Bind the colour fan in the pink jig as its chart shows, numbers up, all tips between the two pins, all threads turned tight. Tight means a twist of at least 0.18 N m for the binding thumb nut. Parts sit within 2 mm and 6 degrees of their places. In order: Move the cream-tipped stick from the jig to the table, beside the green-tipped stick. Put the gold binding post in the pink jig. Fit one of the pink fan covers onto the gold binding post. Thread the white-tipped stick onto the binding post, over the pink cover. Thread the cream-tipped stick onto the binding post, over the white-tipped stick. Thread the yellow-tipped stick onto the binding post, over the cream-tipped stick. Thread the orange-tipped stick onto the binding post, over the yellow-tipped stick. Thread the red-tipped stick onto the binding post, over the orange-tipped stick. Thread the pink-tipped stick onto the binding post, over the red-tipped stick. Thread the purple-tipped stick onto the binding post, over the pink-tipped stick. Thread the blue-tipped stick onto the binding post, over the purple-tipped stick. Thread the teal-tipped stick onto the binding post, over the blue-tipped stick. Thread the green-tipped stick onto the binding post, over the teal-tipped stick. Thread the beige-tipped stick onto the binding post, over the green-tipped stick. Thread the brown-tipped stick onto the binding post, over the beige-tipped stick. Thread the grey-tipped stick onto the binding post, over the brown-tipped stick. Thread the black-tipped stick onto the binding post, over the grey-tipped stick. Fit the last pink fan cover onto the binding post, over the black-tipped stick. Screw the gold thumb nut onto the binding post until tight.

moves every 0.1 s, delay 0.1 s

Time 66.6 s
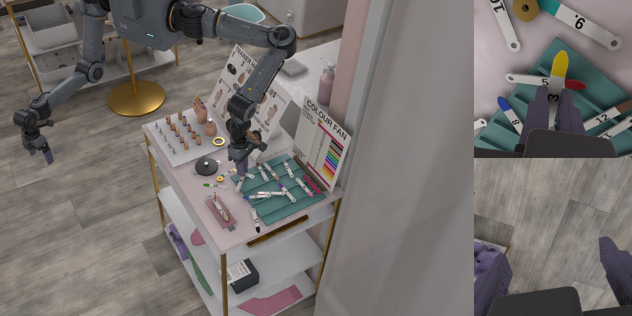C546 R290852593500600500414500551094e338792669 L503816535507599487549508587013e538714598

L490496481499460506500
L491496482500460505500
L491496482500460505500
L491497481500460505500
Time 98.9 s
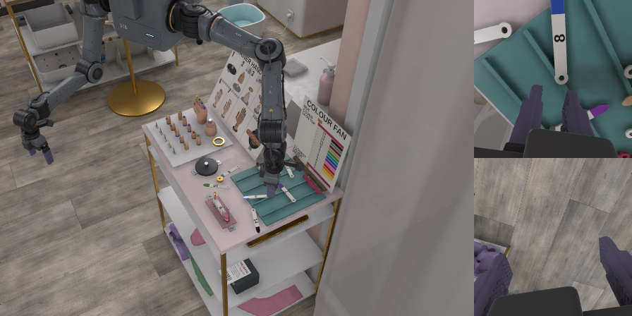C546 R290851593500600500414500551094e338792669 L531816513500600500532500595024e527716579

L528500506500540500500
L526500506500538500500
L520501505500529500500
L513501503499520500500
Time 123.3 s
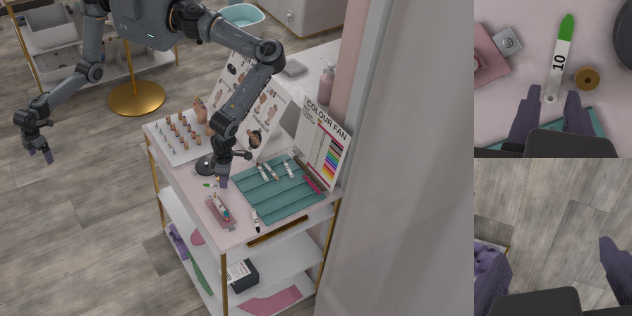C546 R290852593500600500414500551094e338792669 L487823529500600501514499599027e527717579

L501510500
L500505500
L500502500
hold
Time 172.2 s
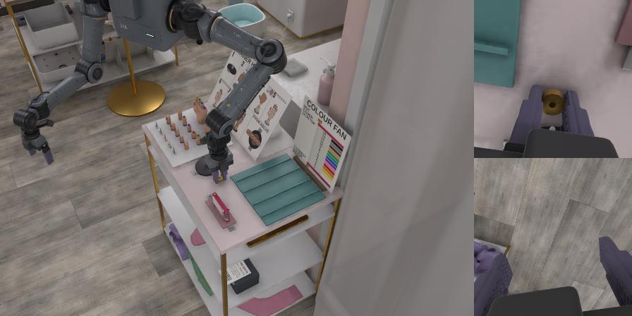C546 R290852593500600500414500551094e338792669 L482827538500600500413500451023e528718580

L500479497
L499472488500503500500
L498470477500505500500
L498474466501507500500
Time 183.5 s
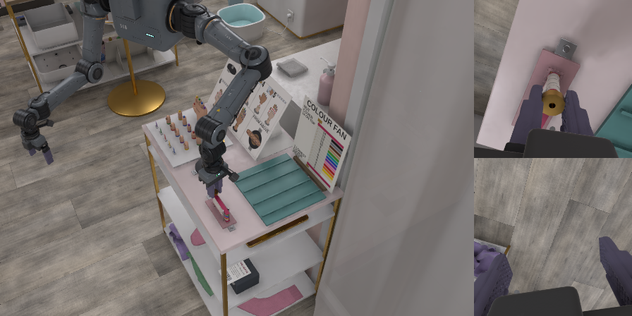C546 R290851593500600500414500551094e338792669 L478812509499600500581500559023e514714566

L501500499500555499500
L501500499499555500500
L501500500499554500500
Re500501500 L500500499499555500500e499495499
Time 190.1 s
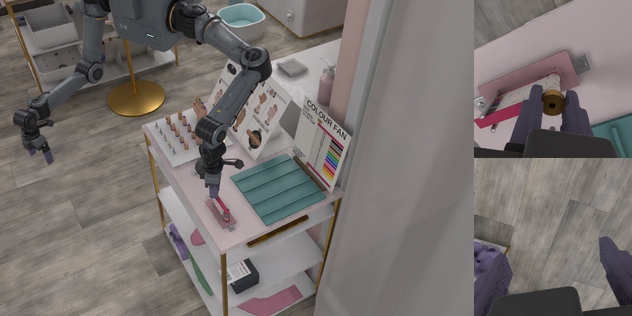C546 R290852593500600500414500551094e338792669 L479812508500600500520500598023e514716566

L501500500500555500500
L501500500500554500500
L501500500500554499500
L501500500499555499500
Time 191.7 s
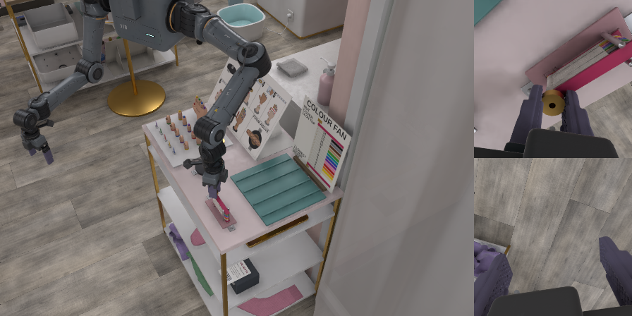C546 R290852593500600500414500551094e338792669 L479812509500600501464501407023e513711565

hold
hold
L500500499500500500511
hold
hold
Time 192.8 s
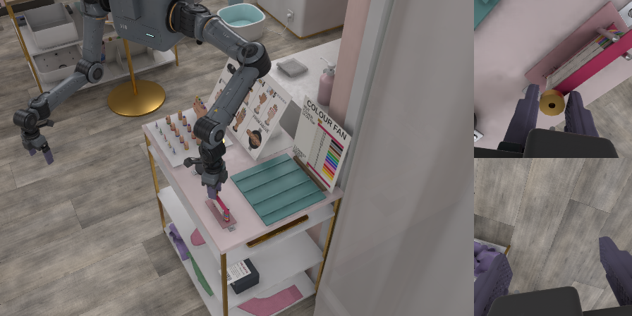C546 R290852593500600500414500551094e338792669 L479812508500600501461501408034e513711565

L500500501499477500500
L500500501500456500500
L500500500500447500500e500500500
L500500499500446500500
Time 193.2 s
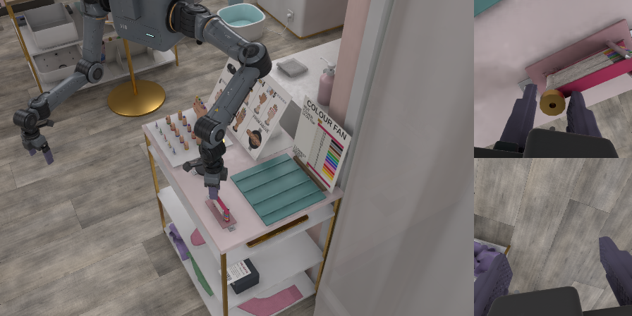C546 R290852593500600500414500551094e338792669 L479812509500600500495500400034e513712565

L500500500500446500500
L500500501500445500500
L500500500500445500500
L500500500500445500500
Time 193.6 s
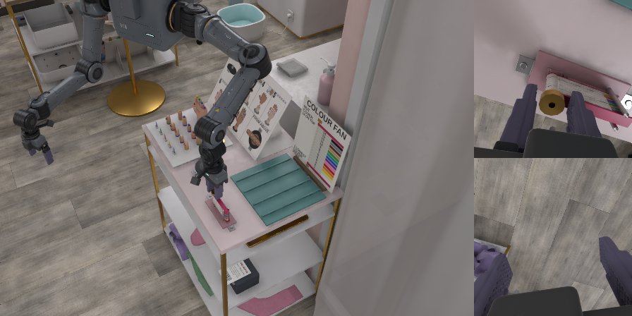C546 R290852593500600500414500551094e338792669 L479812509500600500571500430034e514713566

L500500500500446500500e501500501
L500500500500446500500
L499499500500445500500
L500500500500445500500
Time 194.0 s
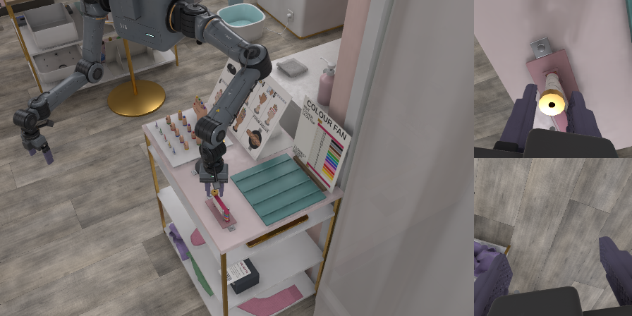C546 R290852593500600500414500551094e338792669 L479812508500600500600500507034e514714566

L500501500500446500500
L501500500500446499500
L501500500500445499500e499499498
L500500500500445500500
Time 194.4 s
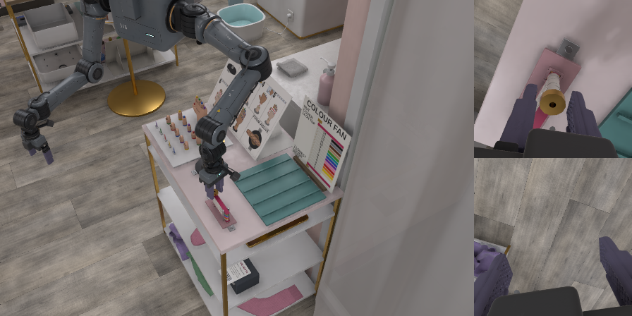C546 R290852593500600500414500551094e338792669 L479812508500600500561500579034e514716566

L499500500500446501500
L500500501500446500500
L500500500500445500500
L500500500500445500500
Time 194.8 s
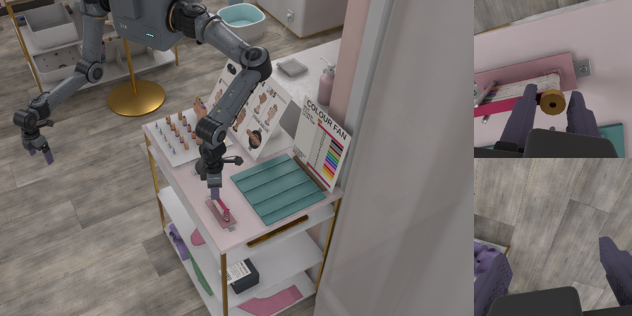C546 R290852593500600500414500551094e338792669 L479812509500600500481500598034e514716566

L501500500500446500500
L500500500500446500500e500499499
L500500500500445500500
L499499499500445500500
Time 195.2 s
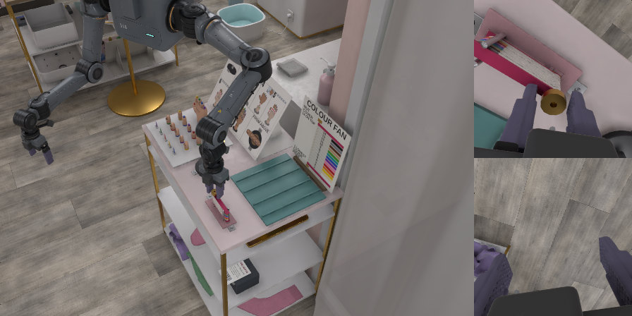C546 R290852593500600500414500551094e338792669 L479812509500600500414500551034e515717566

L500500500500445500500
L500500500500449500466
L500500501500469500500
L500501500500490500500
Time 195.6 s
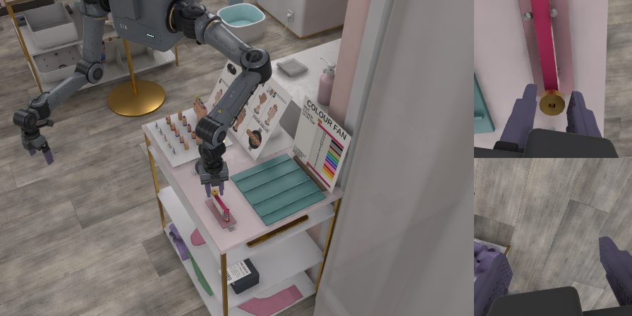C546 R290852593500600500414500551094e338792669 L479812508500600500404500471034e515718567

L500500500
hold
hold
L500500500500504500500
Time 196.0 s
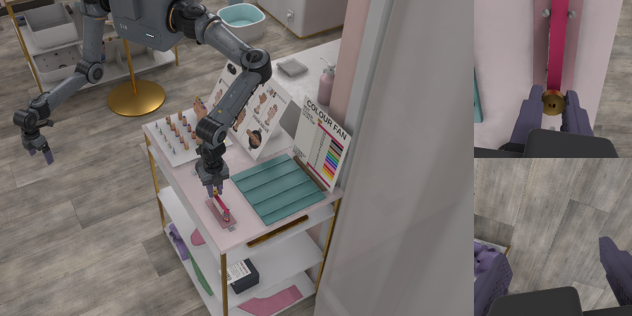C546 R290852593500600500414500551094e338792669 L479812509500600500407500463023e515718567

L500500500500524500500
L500500500500545500500e500496500
L500500500501553500500
L500500500501554500500
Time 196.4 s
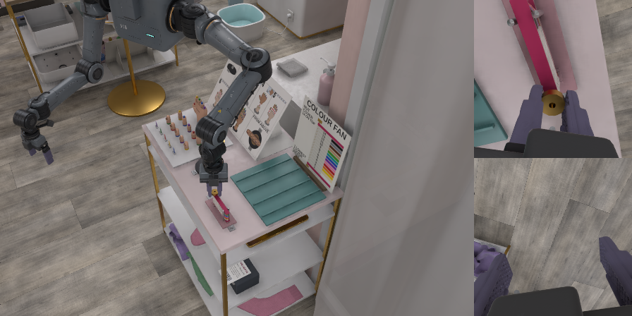C546 R290851593500600500414500551094e338792669 L479812508500600500400500508023e515717567

L500500500500554500500
L500500500500555500500
L500500500500555500500e499496498
L500500500500555500500
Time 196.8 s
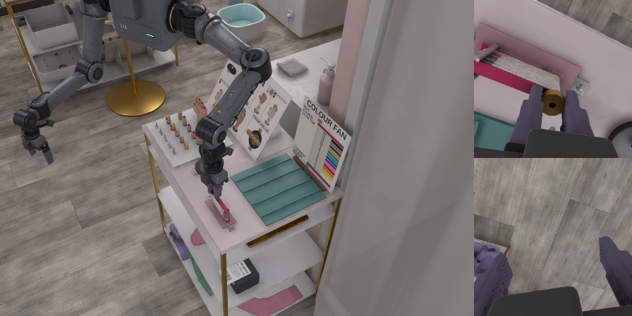C546 R290852593500600500414500551094e338792669 L479812508500600500440500580023e515717566

L500500500500554500500
L501500500500555500500
L501500500500555500500
L501500500500554500500
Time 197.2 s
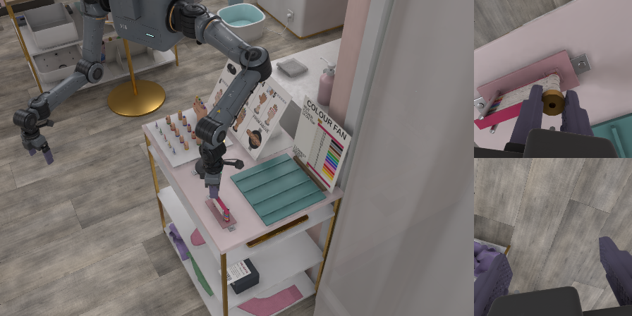C546 R290851593500600500414500551094e338792669 L478812508499600500520500598023e514716566

L501500500499554499500e500495498
L501500500499555499500
L501500500500555500500
L501500500500555500500
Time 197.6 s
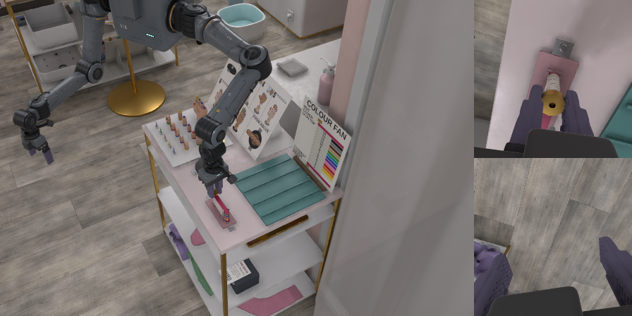C546 R290852593500600500414500551094e338792669 L478812509500600500587500550023e514714566

L500500500500554499500
L500500499499554499500
L501500499500555500500e499495499
L501500499500555500500
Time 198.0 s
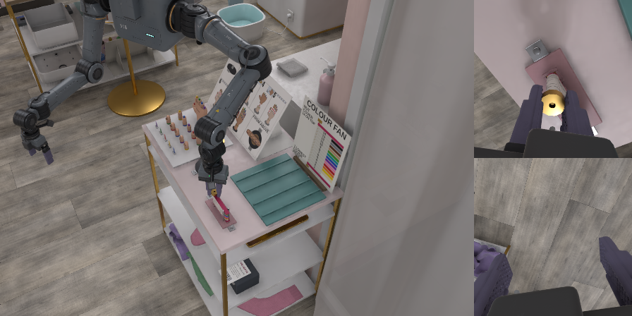C546 R290852593500600500414500551094e338792669 L478812509500600500595500469023e514714566

L500500499499555500500
L500500499499555500500
L500500499500555500500
L500500499500555500500e500494498
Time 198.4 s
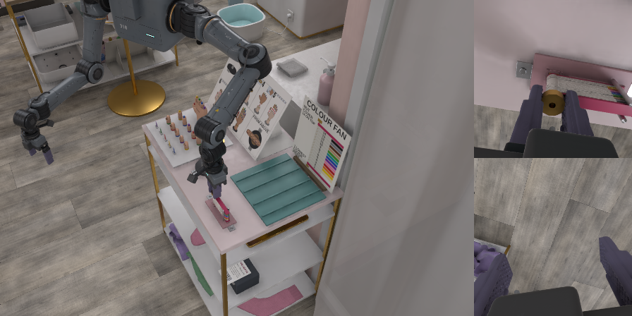C546 R290852593500600500414500551094e338792669 L479812509500600501539500408023e514713565

L500500500499555500500
L500500500499550500500
L500500499500531500500
hold
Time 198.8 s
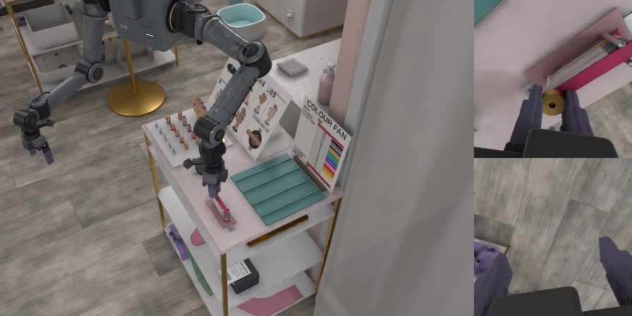C546 R290852593500600500414500551094e338792669 L479812509500600500464500407023e513711565

hold
hold
L500500500500500500511
hold
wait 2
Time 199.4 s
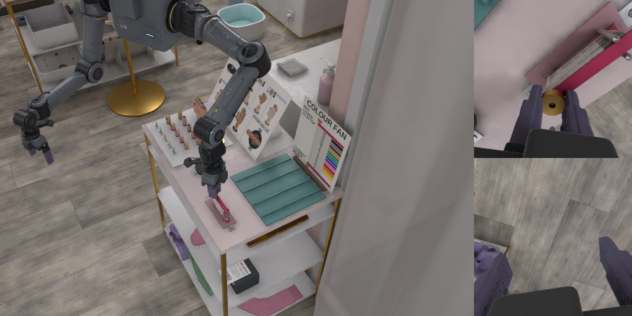C546 R290852593500600500414500551094e338792669 L479812509500600501461501408024e513711565

hold
hold
L500500500500487500500
L500500500500465500500
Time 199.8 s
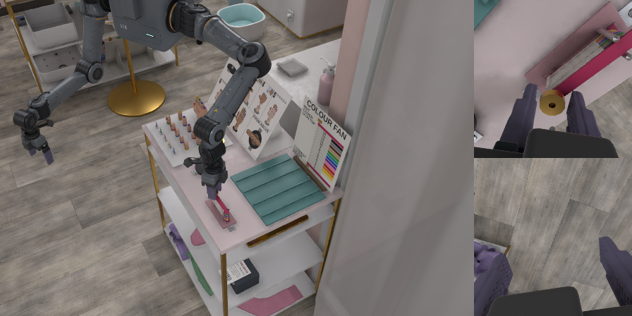C546 R290852593500600500414500551094e338792669 L479812509500600500463501407034e513711565

L500500500500450500500
L500500500499445500500e502501502
L500500500499444500500
L500500499500445500500
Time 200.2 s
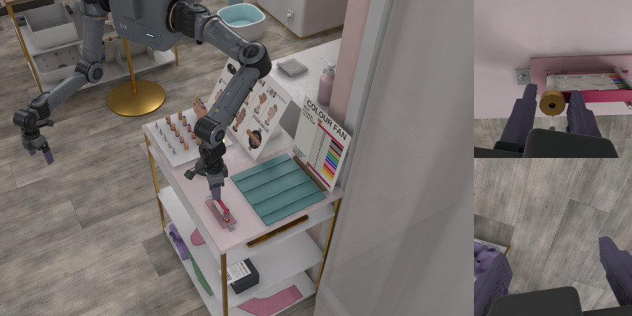C546 R290851593500600500414500551094e338792669 L479812509500600500538500407034e513712565

L500500500500445500500
L500500500500445500500
L500500501500445500500
Re500501500 L500500500500445500500e500500500
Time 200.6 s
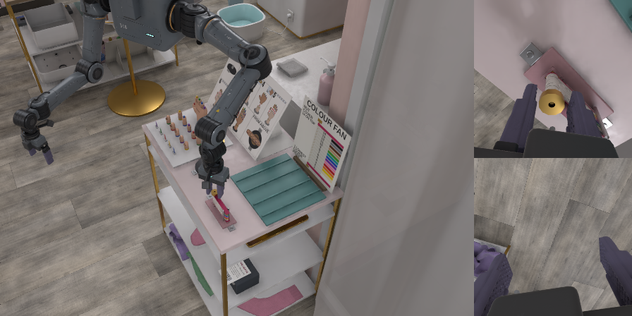C546 R290852593500600500414500551094e338792669 L479812508500600500595500467034e514714566

L500500500500444500500
L499500499500444500500
L500500500500445500500
L500500500500445500500
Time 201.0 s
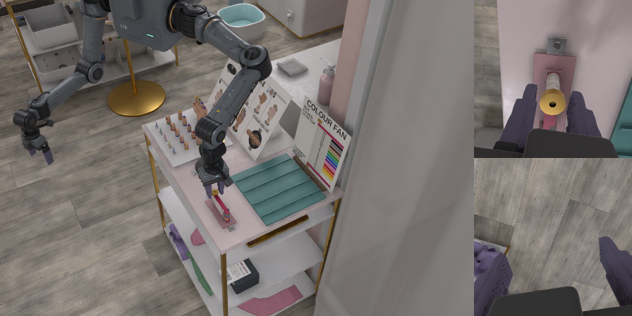C546 R290851593500600500414500551094e338792669 L479812508500600500586500551034e514715566

L500500501500445500500
L500500500500445500500e500499498
L500500500500445500500
L500499500500445500500
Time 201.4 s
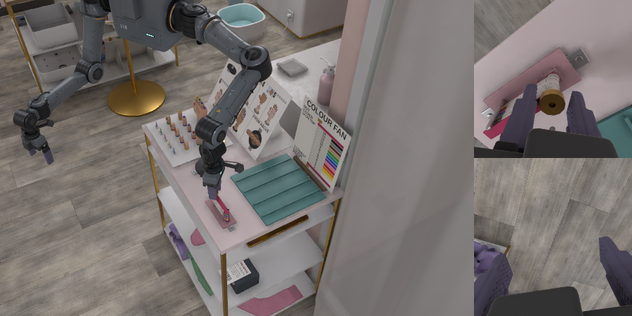C546 R290852593500600500414500551094e338792669 L479812508500600500519500598034e514715566

L501500501501444500500
L500500500500444500500
L500501500500445500500
L500501500500445500500
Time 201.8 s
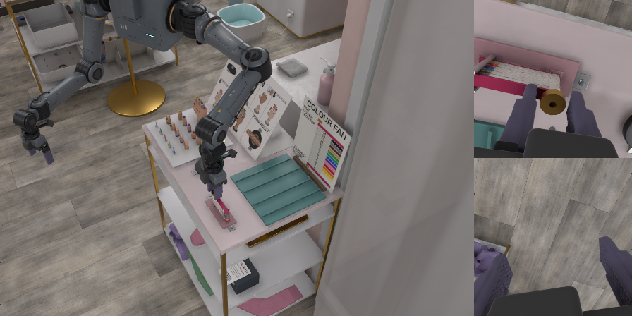C546 R290852593500600500414500551094e338792669 L479812509500600500438500578034e515717566

L500500500500458500466
L500499500500480500500
Le500496500
hold
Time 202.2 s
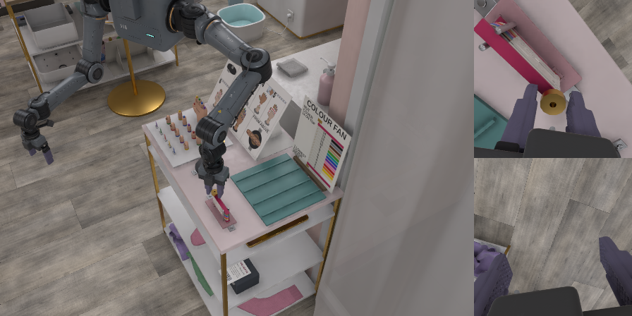C546 R290852593500600500414500551094e338792669 L479812509500600500408500539026e515718567

hold
hold
L499500500500512500500
L499500500500535500500
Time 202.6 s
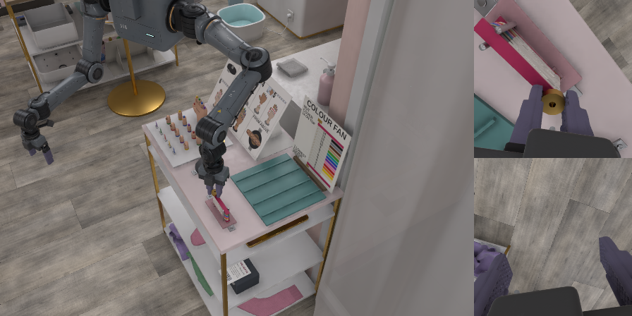C546 R290852593500600500414500551094e338792669 L479812509500600500409500542023e515717566

L500500500500550500500
L500500500500554500500
L500500500501554500500
L500500500501554500500e498496498
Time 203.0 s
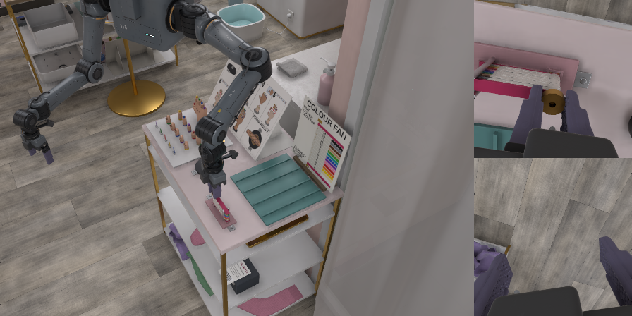C546 R290852593500600500414500551094e338792669 L479812508500600500462500592023e515717566

L500500500500554500500
L500500500500554500500
L500500500500554500500
L500500500500554500500
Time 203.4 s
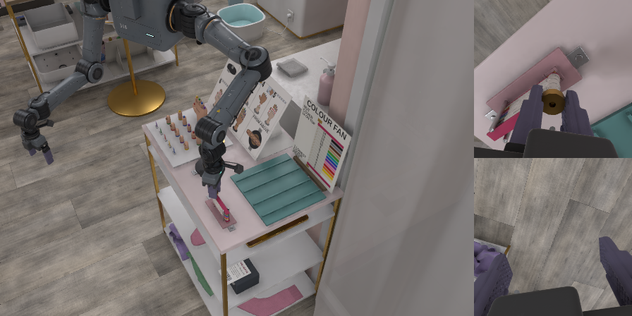C546 R290852593500600500414500551094e338792669 L479812508500600500543500590023e514716566

L500500500500554500500e500497499
L500500500500554500500
L501500500500554500500
L501500500500554500500e499495500
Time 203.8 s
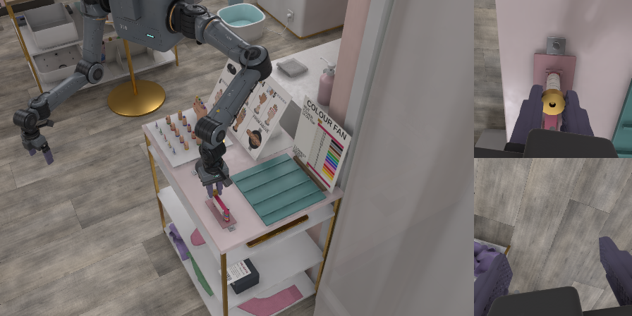C546 R290851593500600500414500551094e338793669 L478812508500600500596500529023e514715566

L501500500500555499500
L501500500500555499500
L501500500500554500500
L501500500500554500500
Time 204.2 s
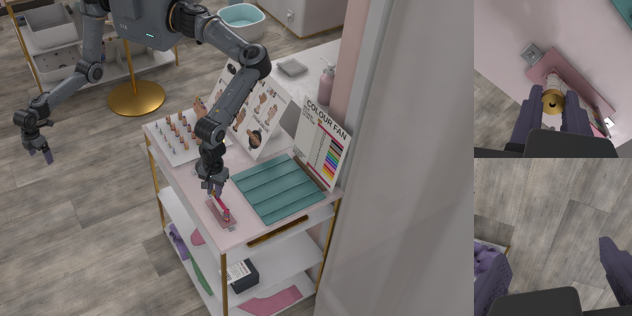C546 R290852593500600500414500551094e338792669 L478812509500600500585501448023e514713566

L501500500499542499500
L501500500499520499500
hold
hold
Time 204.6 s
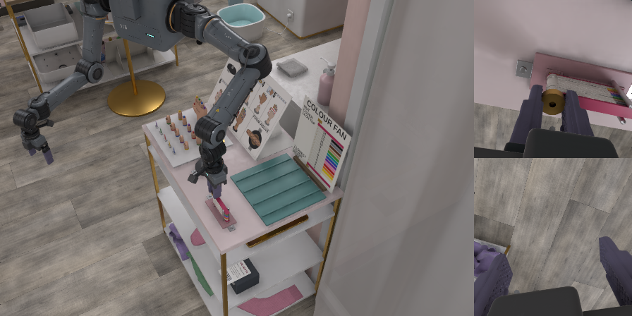C546 R290851593500600500414500551094e338792669 L479812509500600500551500414023e514713566

L500500499500513500500
Re500500499 L500500499500526500500e497495498
L500500499500531499500
L500500499500529499500
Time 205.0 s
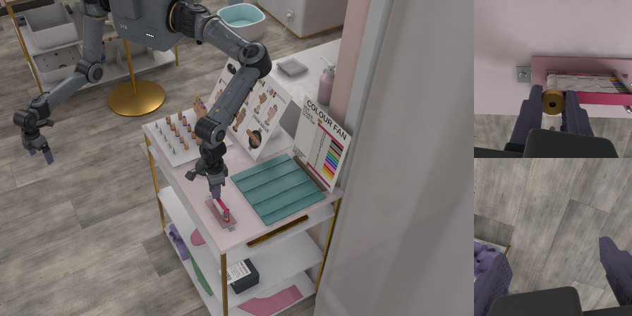C546 R290852593500600500414500551094e338792669 L479812509500600500528501404023e513712565

L500500500500518500500
L500500500500507500500
hold
hold
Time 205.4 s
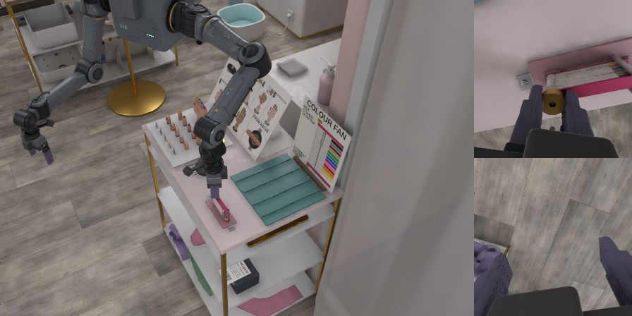C546 R290852593500600500414500551094e338792669 L479812509500600500507500400023e513712565

L500500499500501500522
hold
hold
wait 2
L500501501500501500500
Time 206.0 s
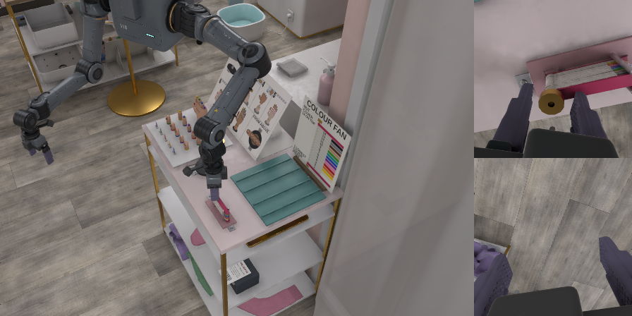C546 R290852593500600500414500551094e338792669 L479812508500600500507500400045e513712565

L500499501
L501490500
L500479499
L500471500
